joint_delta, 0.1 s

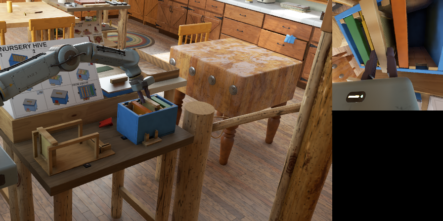R joints -13 71 -19 38 -27 72 -96, 814 28 158, 24 -37 -90, -97 0 -26, 23. Torso joints 580. Base. Camera -177 -1152 852, 63 65 -43, 75 -65 10

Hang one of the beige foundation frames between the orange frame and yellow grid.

R495505495509497485514495 B500500500
